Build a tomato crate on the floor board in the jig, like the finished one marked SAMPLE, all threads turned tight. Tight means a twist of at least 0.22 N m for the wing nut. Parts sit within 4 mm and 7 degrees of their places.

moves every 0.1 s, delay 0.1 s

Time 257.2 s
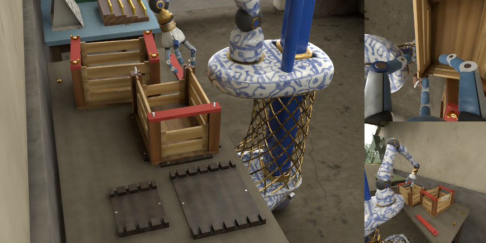C536 R500731656534593487412537530066t500459647i535520646m465521647e541626688

R495507568502515501500
R495511567502516500500
R495515567502517500500
R496519566502517501500
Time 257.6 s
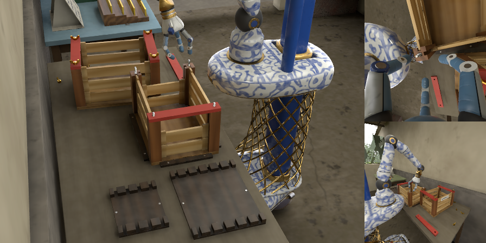C536 R499734685530593480421536550066t500459647i535520646m465521647e543624696

R496523564502517501500
R496527563502517501500
R496532561502518501500
R496536559502518501500
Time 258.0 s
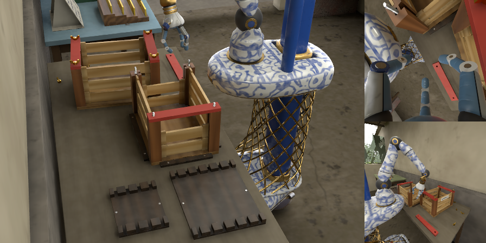C536 R497744712523594474437535569066t500459647i535520646m465521647e534627702

R496541556502518500500
R497544552502518500500
R497545547502517501500
R498544541502515502500
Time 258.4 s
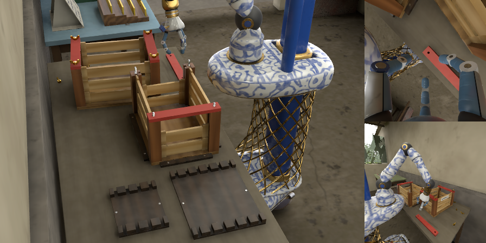C536 R495760735515594470458534584066t500459647i535520646m465521647e517638714

R498536530502511501500
R499525519502507501500
R499512509
R500504503501501501500
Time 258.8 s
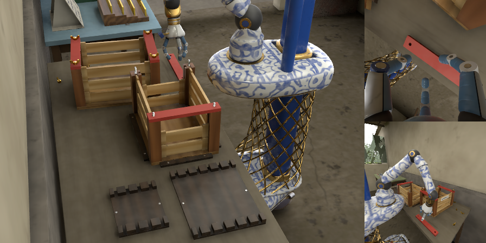C536 R494775748509595469474532591066t500459647i535520646m465521647e508649725

hold
hold
R500500499500500500500
hold
hold
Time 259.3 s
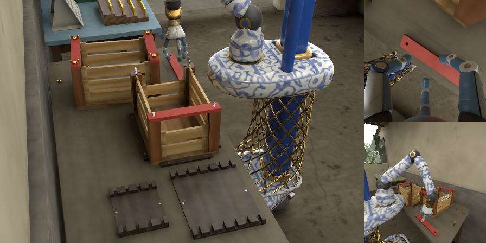C536 R495777749508595470474531591066t500459647i535520646m465521647e508649726

hold
R500507501
R501516501
R501524501
R501526500
